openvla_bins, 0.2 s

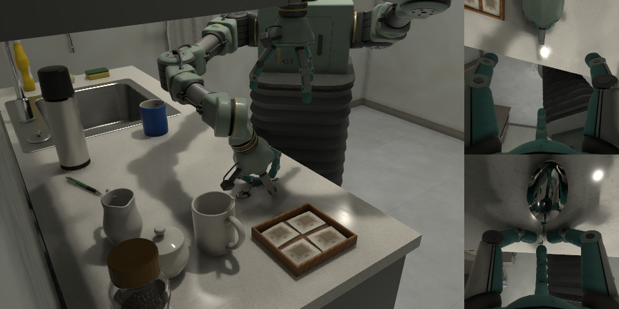R 86 67 939, 38 59 71, -31 -64 70, 19, tips 0 -17 132, 15 9 133, -16 9 133. L 130 -156 882, 3 88 47, -98 -7 20, 142, tips 0 82 147, 71 -41 147, -71 -41 147. Camera 505, -3 -88 -47

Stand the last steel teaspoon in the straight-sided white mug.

127 129 127 128 128 128 20 128 130 128 125 127 127 131 127 128 128 128 128 128 128 128 255 128 128 128 128 128 128 128 128 128
